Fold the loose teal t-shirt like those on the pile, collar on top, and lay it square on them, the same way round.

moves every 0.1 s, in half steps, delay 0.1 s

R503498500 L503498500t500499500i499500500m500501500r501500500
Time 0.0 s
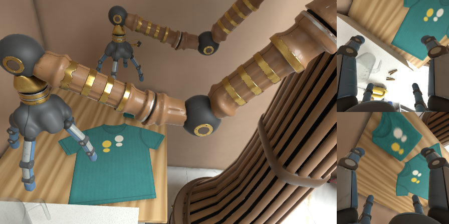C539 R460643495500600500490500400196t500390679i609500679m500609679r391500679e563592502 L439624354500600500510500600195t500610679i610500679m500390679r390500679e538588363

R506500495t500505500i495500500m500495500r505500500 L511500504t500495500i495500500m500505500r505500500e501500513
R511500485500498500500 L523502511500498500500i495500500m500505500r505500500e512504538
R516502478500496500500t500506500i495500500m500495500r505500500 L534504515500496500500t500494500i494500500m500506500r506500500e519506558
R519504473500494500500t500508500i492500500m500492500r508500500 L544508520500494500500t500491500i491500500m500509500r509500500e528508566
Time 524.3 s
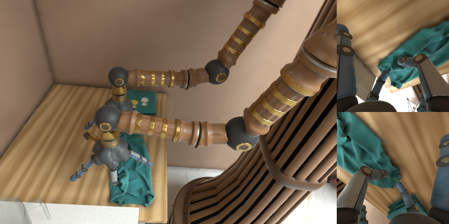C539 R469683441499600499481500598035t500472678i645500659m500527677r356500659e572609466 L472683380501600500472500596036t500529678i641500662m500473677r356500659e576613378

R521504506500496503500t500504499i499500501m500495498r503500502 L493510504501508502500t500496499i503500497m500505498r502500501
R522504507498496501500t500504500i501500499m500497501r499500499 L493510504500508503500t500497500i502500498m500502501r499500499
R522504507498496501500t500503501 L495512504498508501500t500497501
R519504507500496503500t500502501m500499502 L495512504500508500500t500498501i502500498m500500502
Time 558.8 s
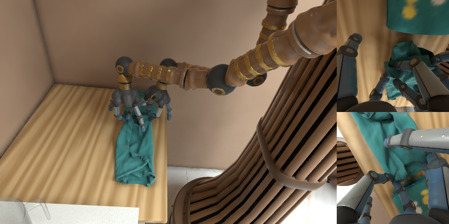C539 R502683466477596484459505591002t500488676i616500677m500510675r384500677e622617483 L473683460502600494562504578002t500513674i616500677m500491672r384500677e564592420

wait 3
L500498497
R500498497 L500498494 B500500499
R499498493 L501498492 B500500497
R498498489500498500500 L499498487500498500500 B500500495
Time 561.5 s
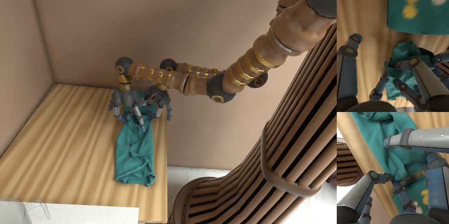C539 R502683466477596484459505591002t500488676i616500677m500510675r384500677e622617480 L473683460502600494562504579002t500513674i616500677m500491672r384500677e566602421

R486498457500490500500 L489500445500490500500e499506487 B500500475
R486498457500490500500 L488500447500490500500 B500500475
R486498457498490501500 L489498448500490500500 B500500476
R487500458500490500500 L488498447498490501500 B500500477
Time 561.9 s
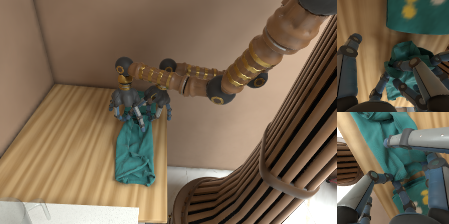C539 R502683466477596484458505591002t500488676i616500677m500510675r384500677e622617480 L473683460502600494562503578002t500513674i616500677m500491672r384500677e567604422

R488498460500490500500 L489500448500490500500 B500500477
R486496459500492500500 L489498448500490500500 B500500477
R487500461500492500500 L489498451500492500500 B500500477
R488498462498492501500 L490498453500492500500 B500500478
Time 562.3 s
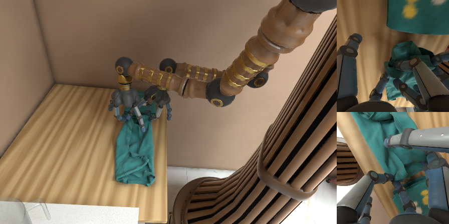C539 R502683466478596484459505591002t500488676i616500677m500510675r384500677e622616479 L473683459502600494562503579002t500513674i616500677m500491672r384500677e567607421

R490498464498492501500 L492500454500492500500 B500500479
R490498464500492500500 L491500457500492500500 B500500480
R489498467500492500500 L491498460497492500500 B500500481
R489498470500492500500 L493498461497492500500 B500500482
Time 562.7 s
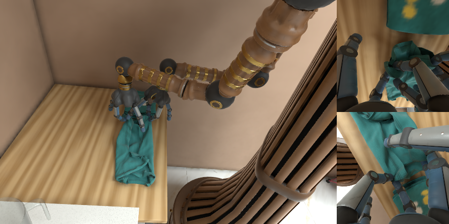C539 R502683466477596484459505591002t500488676i616500677m500510675r384500677e622616479 L473683460502600494562503578002t500513674i616500677m500491672r384500677e566608421

R491498471500492500500 L492498464500494500500 B500500484
R493498474500494500500 L494498466500494500500e500502494 B500500485
R495498476498496501500 L494498468500494500500 B500500486
R493498477498496501500 L496498474500496500500 B500500487
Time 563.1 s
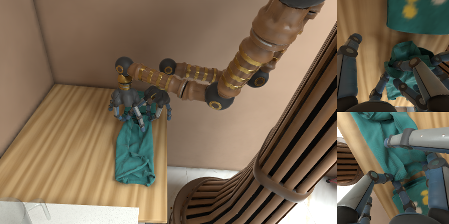C539 R502683466478596484459505591002t500488676i616500677m500510675r384500677e623615478 L473683460502600494562504578002t500513674i616500677m500491672r384500677e567609421

R494498481500494500500 L497500476500496500500 B500500489
R495498483 L497498479500496500500 B500500490
R498500486500498500500 L497498481500496500500 B500500491
R498500489501498502500 L498498486 B500500493
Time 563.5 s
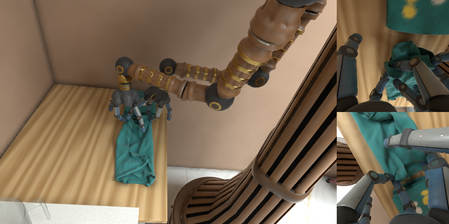C539 R502683466477596484459506591002t500488676i616500677m500510675r384500677e622615478 L473683460502600494562503578002t500513674i616500677m500491672r384500677e566610421

R498498491 L501500489500498500500 B500500495
R500498494500498500500 L501498492 B500500497
L500498494 B500500498
R502498499
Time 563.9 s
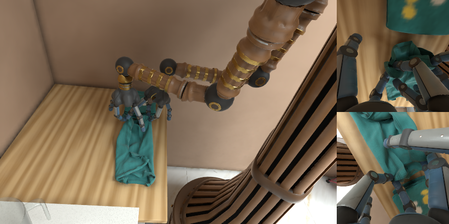C539 R502683466477596484459505591002t500488676i616500677m500510675r384500677e623615478 L473683460502600494562503578002t500513674i616500677m500491672r384500677e566610420

hold
hold
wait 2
R503494500 L503494500
R503490500 L503490500
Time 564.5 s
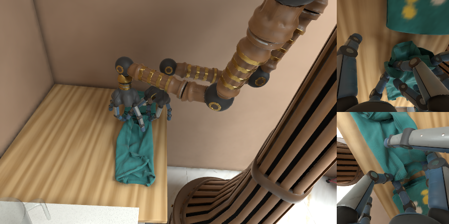C539 R502683466477596484459505591002t500488676i616500677m500510675r384500677e623615478 L473683460502600494562503578002t500513674i616500677m500491672r384500677e566610420

R503488500 L503486500
R501488502 L503486500
R501486502 L501486502
R501486502 L503486503
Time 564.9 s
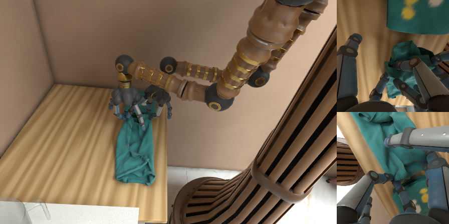C539 R502681466477596484459505591002t500488676i616500677m500510675r384500677e623615478 L473680460502600494562503578002t500513674i616500677m500491672r384500677e566610421

R503486503 L503486503
R502486506 L503484503
R502486506 L501484504
R502486506 L502484506
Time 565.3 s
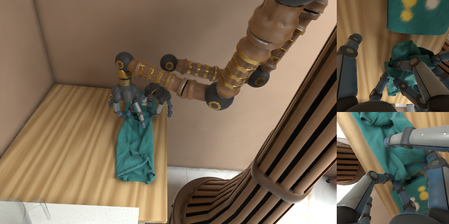C539 R502678467477596484459505591002t500488676i616500677m500510675r384500677e623615478 L472677461502600494562503578002t500513674i616500677m500491672r384500677e566610422

R502486506 L504486507
R502488506 L504486507
R502488509 L502488509
R502488509 L501488510
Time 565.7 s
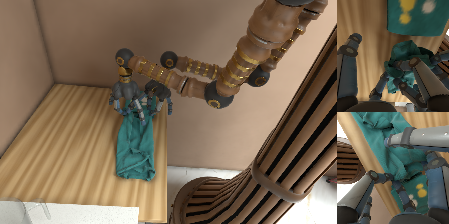C539 R502675469477596484459505591002t500488676i616500677m500510675r384500677e622615478 L473675463502600494562503578002t500513674i616500677m500491672r384500677e566609423

R502490511 L503490513
R502490517 L503490516
R502490520 L502490520
R501490523 L500490524
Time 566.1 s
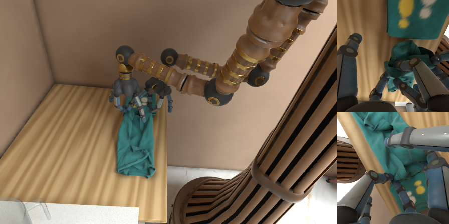C539 R502673472477596484459505591002t500488676i616500677m500510675r384500677e622615479 L473673466502600494562503578002t500513674i616500677m500491672r384500677e566608426

R501492526 L502490527
R501492528 L501492528
R501494528 L501494528
R500496527 L501494526
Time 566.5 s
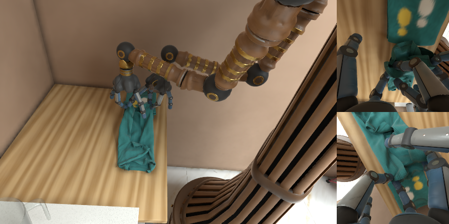C539 R502672478477596484459505591002t500488676i616500677m500510675r384500677e622614480 L472672473502600494562503578002t500513674i616500677m500491672r384500677e565606431

R501496526 L501496526
R501498526 L501498526
R500498524 L501498523
R501500523 L501498523
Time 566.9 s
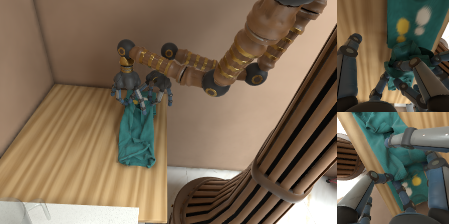C539 R502672484477596484459505591002t500488676i616500677m500510675r384500677e621614481 L472671478502600494562503578002t500513674i616500677m500491672r384500677e564604435

R503500521 L501498523
R503500521 L501498523
R500500521 L502500520
R500500521 L502502520
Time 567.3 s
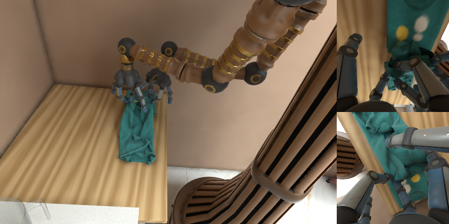C539 R502672489477596484459505591002t500488676i616500677m500510675r384500677e620614482 L472672483502600494562503578002t500513674i616500677m500491672r384500677e563602438

R502500520 L502500520
R502502517 L502500517
R500502516 L502502514
R500502516 L502502514
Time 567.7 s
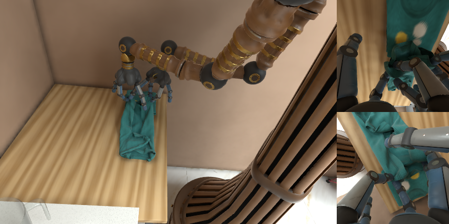C539 R501673493477596484459505591002t500488676i616500677m500510675r384500677e619614483 L472672487502600494562504578002t500513674i616500677m500491672r384500677e562600441

R502502514 L502500514
R502500511 L501500513
R501500507 L501500507
hold
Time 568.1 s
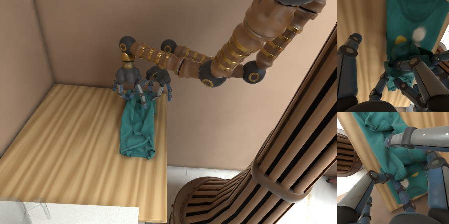C539 R501673496477596484459505591002t500488676i616500677m500510675r384500677e619614483 L472673490502600494562503578002t500513674i616500677m500491672r384500677e561599443

hold
hold
hold
hold
L503498500
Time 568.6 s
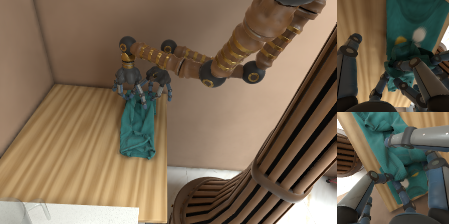C539 R501673496477596484459505591002t500488676i616500677m500510675r384500677e619614483 L472673490502600494562503578002t500513674i616500677m500491672r384500677e561599442

hold
L504498499
hold
hold
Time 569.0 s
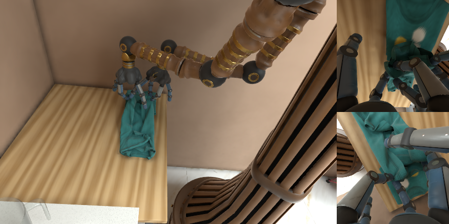C539 R501673496477596484459505591002t500488676i616500677m500510675r384500677e619614483 L472673490502600494562503578002t500513674i616500677m500491672r384500677e562599442

R503498503 L501498504
R502498509 L501500510
R501500513 L501500513
R502500514 L501500513
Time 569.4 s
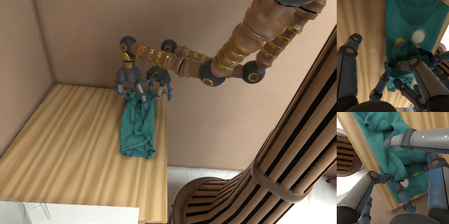C539 R501674498477596484459505591002t500488676i616500677m500510675r384500677e619613484 L472673492502600494562503578002t500513674i616500677m500491672r384500677e561598444

R500500516 L499500514
R502500517 L500500516
R502500517 L502500517
R502502517 L502502517
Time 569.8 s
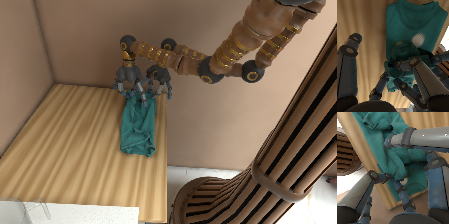C539 R501674502477596484459505591002t500488676i616500677m500510675r384500677e618613485 L472674496502600494562503578002t500513674i616500677m500491672r384500677e560596446

R500504518 L500502518
R500504518 L499502520
R500502521 L500502521
R501502523 L502502520
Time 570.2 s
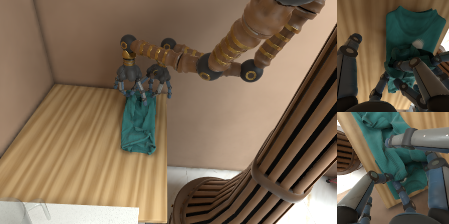C539 R501675506477596484459505591002t500488676i616500677m500510675r384500677e617613486 L471675500502600494562504578002t500513674i616500677m500491672r384500677e558594449

R501504523 L501504523
R500506521 L501506523
R499506520 L502506520
R500506518 L500506516
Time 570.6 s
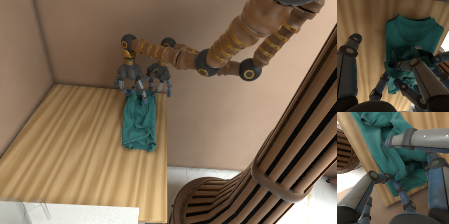C539 R501677511477596484459506591002t500488676i616500677m500510675r384500677e615612487 L471676506502600494562504578002t500513674i616500677m500491672r384500677e556592451

R502508514 L501508513
R502510509 L502508509
R502512506 L502510506
R503512503 L500512503
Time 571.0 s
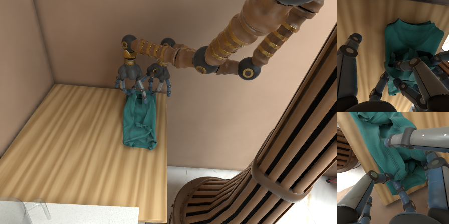C539 R501679514477596484459505591002t500488676i616500677m500510675r384500677e615612488 L471679508502600494562504578002t500513674i616500677m500491672r384500677e554590452

R503514503 L500514503
R501514502 L501514502
R501512502 L501512502
R503512500 L502512499
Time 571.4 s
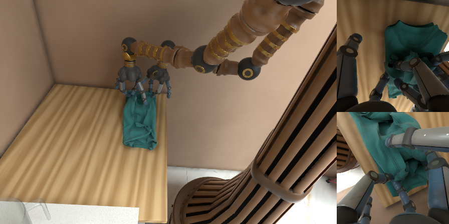C539 R501682515477596484459505591002t500488676i616500677m500510675r384500677e615612488 L471682509502600494562504578002t500513674i616500677m500491672r384500677e552590453

R502512499 L502510499
R502510499 L502510499
R502504499
hold
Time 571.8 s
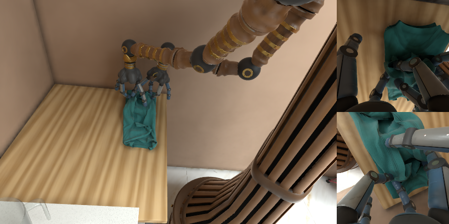C539 R501685515477596484459505591002t500488676i616500677m500510675r384500677e615612488 L471684509502600494562504578002t500513674i616500677m500491672r384500677e551590453

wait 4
Lt500497499i502500499m500504498r497500499
Lt500501502i514500492m500498502r486500493
Lt500509504i522500487m500487505r481500489
Lt500511504m500485506r479500487
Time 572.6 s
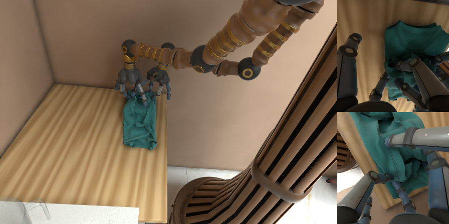C539 R501685515477596484459505591002t500488676i616500677m500510675r384500677e615612488 L471684509502600494562503578005t500514675i623500673m500490673r376500673e551590453

Lt500510503i516500489m500486505r482500487
L503500497t500506502i511500491m500493503r488500490
Lt500509502m500494501
Lt500509501
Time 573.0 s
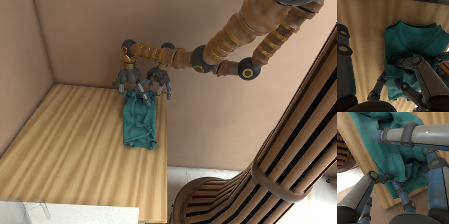C539 R501685515477596484459505591002t500488676i616500677m500510675r384500677e615612488 L471684509502600494562503578029t500524678i644500660m500475679r356500659e552590452

Lt500509501
L502500499t500507501r499500500
Lt500509502m500495500
Lt500509502
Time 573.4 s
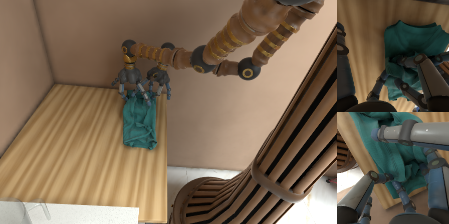C539 R501685515477596484459505591002t500488676i616500677m500510675r384500677e615612488 L471684509502600494562503578039t500531678i646500658m500472679r353500657e551590452

hold
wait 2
Lm500502499
L502498499t500497499i498500502m500507497r502500501
L502492499t500493497i493500506m500512495r505500505
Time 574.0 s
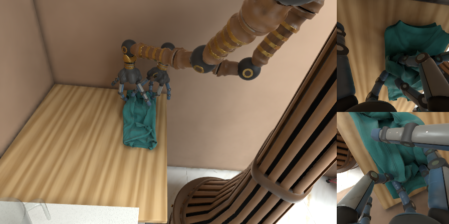C539 R501685515477596484459505591002t500488676i616500677m500510675r384500677e615612488 L471684509502600494562503578047t500535679i646500658m500468679r354500657e551590452

L502486499t500490496i492500506m500514494r509500507
L502482499t500500501i502500498m500494502r496500496e501492510
L503480497t500504503
L503478497r493500494
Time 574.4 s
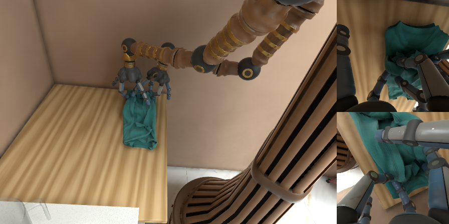C539 R501685515477596484459505591002t500488676i616500677m500510675r384500677e615612488 L471682509502600494562503578034t500529677i642500661m500475676r359500661e553590453

L500478497
L497476497
L497474497
L499472498
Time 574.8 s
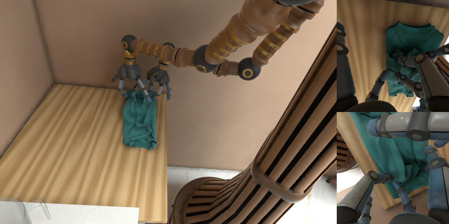C539 R501685515477596484459505591002t500488676i616500677m500510675r384500677e615612488 L470677509502600494562503578045t500533679i645500658m500468678r354500657e554589454

L497470497
L497470497
L497468497
L496466495
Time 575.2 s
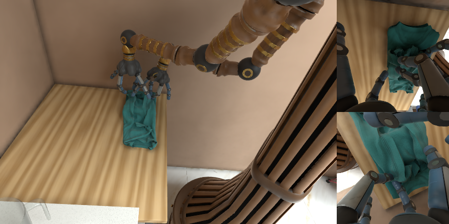C539 R501685515477596484459505591002t500488676i616500677m500510675r384500677e615612488 L469671509502600494562503578045t500533679i645500658m500468678r354500657e555589454

L491464492
L485462489
L478460487
L474462483
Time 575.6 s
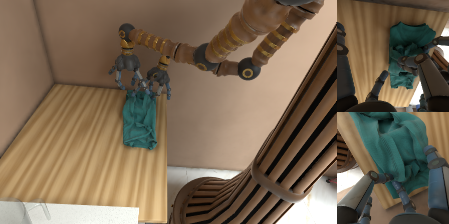C539 R501685515477596484459505591002t500488676i616500677m500510675r384500677e615612488 L467663507502600494562503578045t500533679i645500658m500468678r354500657e554588456

L474468480
L477474477
Rt500501500i503500498m500499500r497500499 L480480477
Rt500498501i514500492m500502502r487500493 L480484475
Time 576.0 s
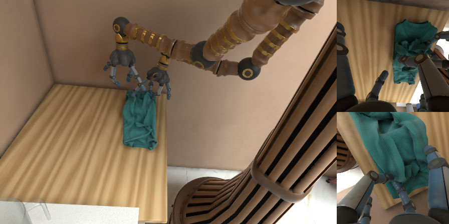C539 R501685515477596484459505591002t500488676i616500677m500510675r384500676e615612488 L461656503502600494562503578045t500533679i645500658m500468678r354500657e551587456

Rt500493502i522500487m500509503r478500487 L482488470
Rt500491502i521500486m500511503r479500486 L484490469
Rt500492501i516500488r485500489 L485492468e489496499
Rt500493501i510500492m500509502r490500492 L487494467
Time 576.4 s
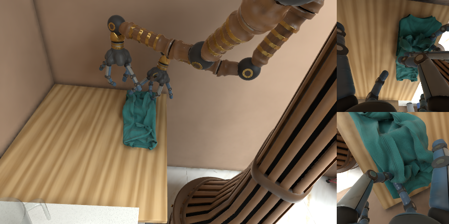C539 R501685515477596484459505591018t500481678i638500664m500518678r362500664e615612488 L457654498502600494562503578045t500533679i645500658m500468678r354500657e549587455

R502500499i506500495m500508501 L488496468
Rt500494500m500511501r496500497 L489498470
Rt500496500m499511502 L492498478
Rt500493500i503500497m499514502
